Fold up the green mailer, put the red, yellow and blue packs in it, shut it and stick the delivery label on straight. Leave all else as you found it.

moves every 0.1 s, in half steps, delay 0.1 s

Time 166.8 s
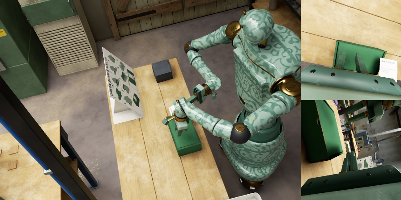C550 R498839511416508447492400498000e519827608 L485839470483598497479500598028e552784429

R508510398e500530400
R509510410e503522412
R506506446
R502502482
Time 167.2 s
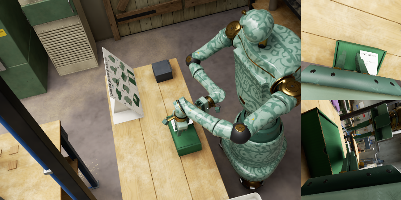C550 R500841494416508447492400498000e519831592 L485839470483598497479500598028e552784429

hold
hold
hold
hold
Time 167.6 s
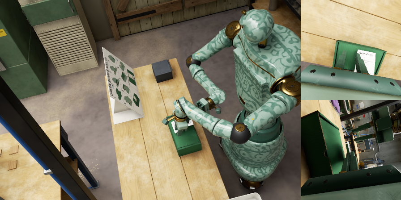C550 R500841493416508447492400498000e520831589 L485839470483598497479500598028e552784428

R496508504 L497514528
R491518507 L494530556
R493528507 L493540570
R500532504 L491538565
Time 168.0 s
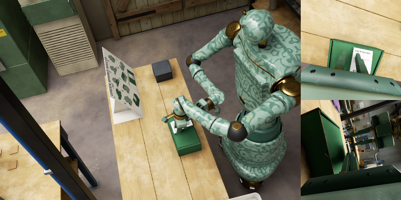C550 R499844494416508447492400498000e520831590 L484843478483598496479500598028e550785432

R502532500 L494538554
R502528498 L496538540
R500520500 L498538522
L501534508
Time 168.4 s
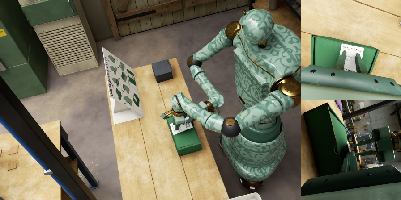C550 R499850494416508447492400498000e521834590 L483853488483598496479500598028e545791442

L502526500
R502498500 L502516500
L500510500
hold
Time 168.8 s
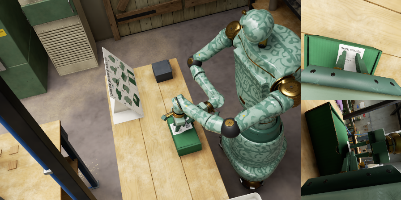C550 R499851494416508447492400498000e521833590 L483856488483598496479500598029e546793442

hold
R502492500500500500516
R508488501 L500506498
R531488507e506508499
R555496512500500500496e518520500
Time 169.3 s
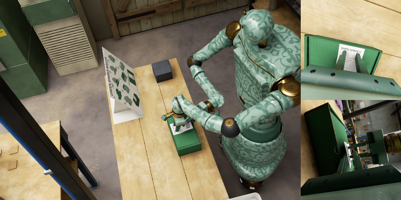C550 R499850494416508447492400498017e521833591 L483856488483598496479500598028e545793442

R557506512e524526500
R544514507500500500495e524524498 L500506500
R528526503e519518496
R516536500500500500495 L502506500
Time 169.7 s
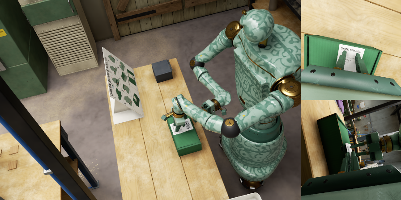C550 R509851497416508447491400498005e525838591 L483856488483598496479500598028e545793442

R506536499 L514506501
R500532498 L530508505
R488524495 L539508508
R477516494 L539508508
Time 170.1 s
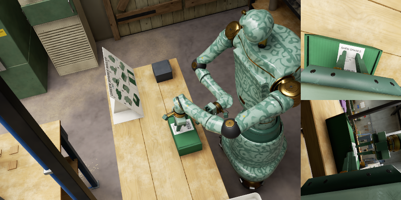C550 R511858496416508447492400498000e528840590 L485856489482598496479500598028e546793440

R476510496 L541510508
L541510508
L541510508
L541510508
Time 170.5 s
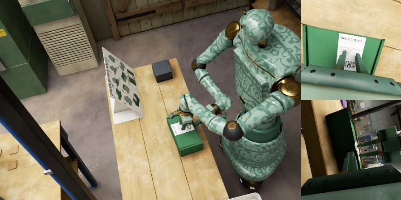C550 R509860496416508446492400498000e528840590 L493856490481598496479500598028e548792437

L540510506
L540510506
L541510508
L539510508
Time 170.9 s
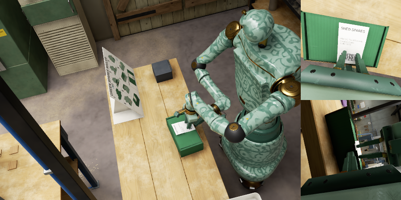C550 R508860496416508447492400498000e527840590 L500856492481598496479500598028e549791434

L528510505
hold
hold
hold
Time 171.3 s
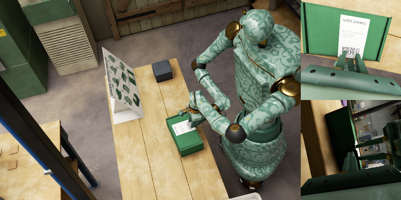C550 R508860496416508447491400498000e527840590 L504856493481598496479500598028e550791433

hold
R520498524500500500540 L509466495500498498532
R539494552500500500540e510504543 L516426486
R534488576500500500540e506496563 L528412461
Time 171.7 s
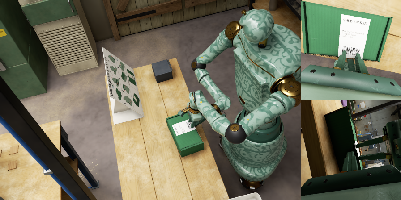C550 R509860497416509447491400498000e528840591 L505855492483598496479500598028e550790433

R517484584500500500530e498484574 L545432434
R499480586e494474582 L555450413500500498500
R489476587e493462584 L560456406
R485474587e495456586 L562458404
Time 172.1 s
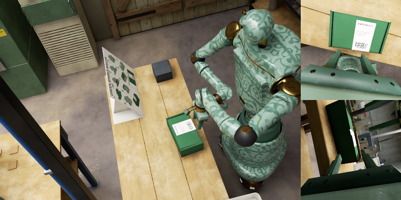C550 R513857516416509446491400498060e527835610 L514839478482598497478499598060e563779416

R487474583e498454580 L559460412
R492484554 L540476444
L516490478
hold
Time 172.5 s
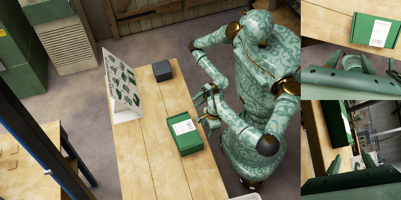C550 R511852529416509446491400498060e527829621 L524833464482598497479499598060e575776407

hold
hold
hold
hold
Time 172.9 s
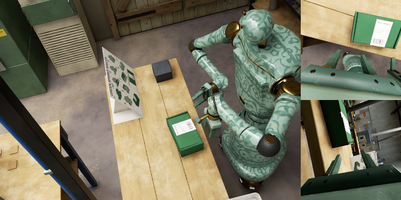C550 R511852529416509446491400498060e527829621 L524833464483598496478500598060e575776407

R502500500
hold
hold
hold
hold
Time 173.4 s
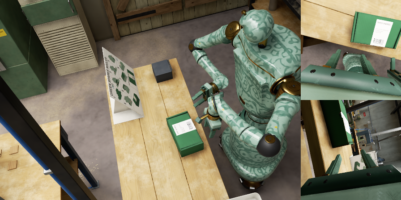C550 R511853529416509446491400498060e527829621 L524833464483599496478500598060e575776407

hold
hold
hold
hold
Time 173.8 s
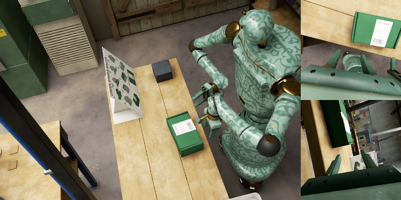C550 R511853529416509446491400498060e527829621 L524833464483599496478500598060e575776407

hold
hold
hold
hold
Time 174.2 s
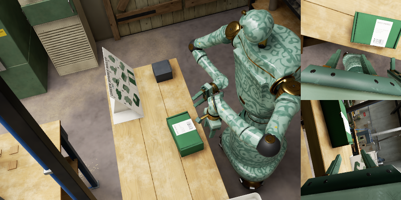C550 R511853529416509446491400498060e527829621 L524833464483599496478500598060e575776407

done
